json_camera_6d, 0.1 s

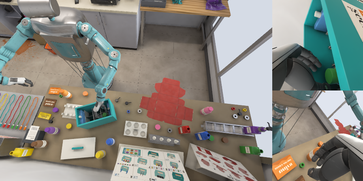R -896 -46 1046, 2 37 93, 97 -25 8, 16, tips 15 31 124, 21 62 125, 4 62 125. L -270 189 1024, 35 68 64, 69 -65 31, 43, tips 15 -18 124, 21 -75 125, 4 -76 126. Base. Camera 1205, -1 -38 -93
{"right": {"position": [-0.896, -0.046, 1.046], "rotation": [-0.259, -0.895, 0.364, 0.966, -0.246, 0.082], "gripper": 0.016, "thumb": [0.015, 0.031, 0.124], "index": [0.021, 0.062, 0.125], "middle": [0.004, 0.062, 0.125]}, "left": {"position": [-0.270, 0.189, 1.024], "rotation": [-0.634, -0.331, 0.698, 0.687, -0.655, 0.314], "gripper": 0.043, "thumb": [0.015, -0.018, 0.124], "index": [0.021, -0.075, 0.125], "middle": [0.004, -0.076, 0.126]}, "base": [0.000, 0.000, 0.000]}

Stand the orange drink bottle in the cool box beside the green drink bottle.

{"right": {"position": [-0.896, -0.046, 1.046], "rotation": [-0.259, -0.895, 0.364, 0.966, -0.246, 0.082], "gripper": 0.016, "thumb": [0.015, 0.031, 0.123], "index": [0.022, 0.062, 0.125], "middle": [0.004, 0.063, 0.125]}, "left": {"position": [-0.275, 0.168, 0.981], "rotation": [-0.624, -0.359, 0.694, 0.705, -0.641, 0.303], "gripper": 0.043, "thumb": [0.015, -0.018, 0.124], "index": [0.021, -0.075, 0.125], "middle": [0.004, -0.076, 0.125]}, "base": [0.000, 0.000, 0.000]}
